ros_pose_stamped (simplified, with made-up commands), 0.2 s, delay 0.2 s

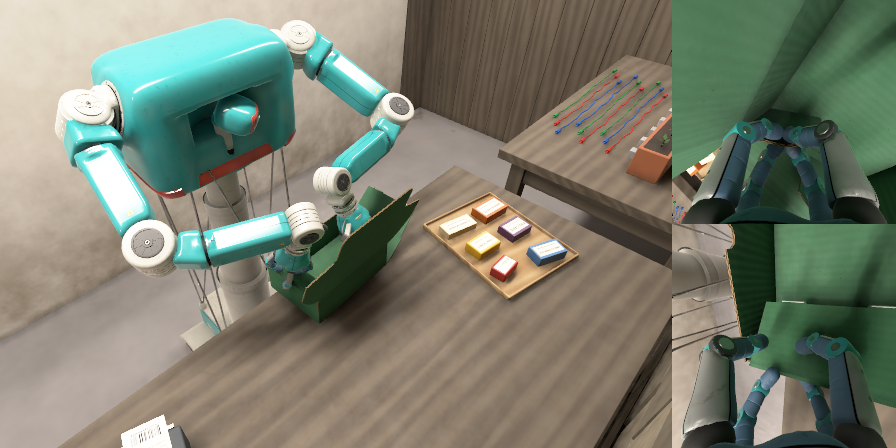R 370 -62 863, -37 -2 -93, 70 -66 -27, 52, tips 0 -30 123, 25 0 121, 0 35 124, -16 0 115. L 434 151 843, 33 24 -91, -7 -96 -28, 1, tips 0 8 117, 10 0 119, 0 -7 118, -7 0 118. Base. Camera 992 -467 1676, -55 50 -67, 69 73 -2
right_pose: {position: {x: 0.3704, y: -0.0621, z: 0.8630}, orientation: {x: -0.894, y: -0.406, z: 0.176, w: 0.069}}
right_gripper: {position: 0.0518}
right_thumb: {thumb_x: 0.0000, thumb_y: -0.0304, thumb_z: 0.1226}
right_index: {index_x: 0.0246, index_y: 0.0000, index_z: 0.1210}
right_middle: {middle_x: 0.0000, middle_y: 0.0347, middle_z: 0.1237}
right_ring: {ring_x: -0.0155, ring_y: 0.0000, ring_z: 0.1148}
left_pose: {position: {x: 0.4336, y: 0.1512, z: 0.8433}, orientation: {x: -0.976, y: 0.056, z: -0.163, w: 0.133}}
left_gripper: {position: 0.0015}
left_thumb: {thumb_x: 0.0000, thumb_y: 0.0079, thumb_z: 0.1175}
left_index: {index_x: 0.0100, index_y: 0.0000, index_z: 0.1194}
left_middle: {middle_x: 0.0000, middle_y: -0.0070, middle_z: 0.1179}
left_ring: {ring_x: -0.0070, ring_y: 0.0000, ring_z: 0.1184}
base: {forward: 0.0000, left: 0.0000, turn_left: 0.000}

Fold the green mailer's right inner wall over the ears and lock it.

right_pose: {position: {x: 0.3711, y: -0.0692, z: 0.8337}, orientation: {x: -0.904, y: -0.411, z: 0.113, w: 0.040}}
right_gripper: {position: 0.0423}
right_thumb: {thumb_x: 0.0000, thumb_y: -0.0270, thumb_z: 0.1230}
right_index: {index_x: 0.0254, index_y: 0.0000, index_z: 0.1224}
right_middle: {middle_x: 0.0000, middle_y: 0.0256, middle_z: 0.1219}
right_ring: {ring_x: -0.0265, ring_y: 0.0000, ring_z: 0.1227}
left_pose: {position: {x: 0.4297, y: 0.1540, z: 0.8270}, orientation: {x: -0.978, y: 0.054, z: -0.151, w: 0.131}}
left_gripper: {position: 0.0000}
left_thumb: {thumb_x: 0.0000, thumb_y: -0.0128, thumb_z: 0.0997}
left_index: {index_x: -0.0250, index_y: 0.0000, index_z: 0.0843}
left_middle: {middle_x: 0.0000, middle_y: 0.0247, middle_z: 0.0855}
left_ring: {ring_x: 0.0249, ring_y: 0.0000, ring_z: 0.0851}
